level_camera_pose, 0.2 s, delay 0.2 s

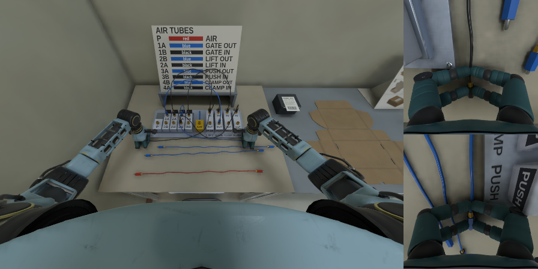R 248 686 342, 4 100 0, 9 0 100, 0, tips 19 -5 110, 19 8 110, -19 10 108, -19 -10 108. L -316 686 343, -4 100 0, 1 0 -100, 0, tips 19 6 110, 19 -8 111, -19 -10 108, -19 10 108. Base. Head 0 60. Camera 681, 0 87 50, 100 0 0
R562671335504600500509500600000t500500500i500500500m500500500r500500500 L421671336496600500501500400000t500500500i500500500m500500500r500500500 B500500500 E500500

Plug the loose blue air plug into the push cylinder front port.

R562670335504600500509500600000t500503498i500494496m500496498r500504498 Lt500496497i500507495m500504498r500496498 E499500
